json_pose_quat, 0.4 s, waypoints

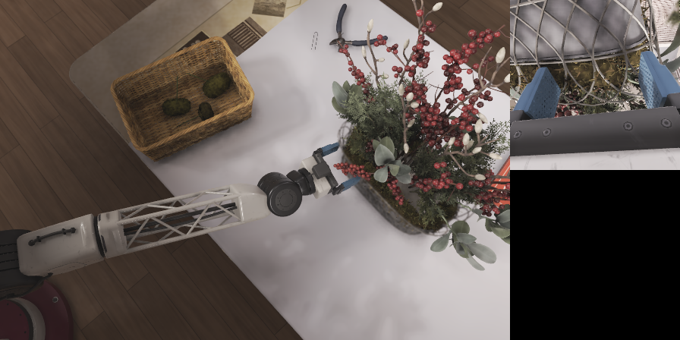R 1346 -566 119, 96 -26 -11, 26 96 0, 91. Camera 974 -724 1124, 18 28 -94, 75 -66 -5
{"arm": {"position": [1.346, -0.566, 0.119], "rotation": [0.662, 0.097, 0.738, -0.090], "gripper": 0.091}}

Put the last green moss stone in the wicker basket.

{"arm": {"position": [1.363, -0.594, 0.118], "rotation": [0.663, 0.088, 0.739, -0.082], "gripper": 0.090}}
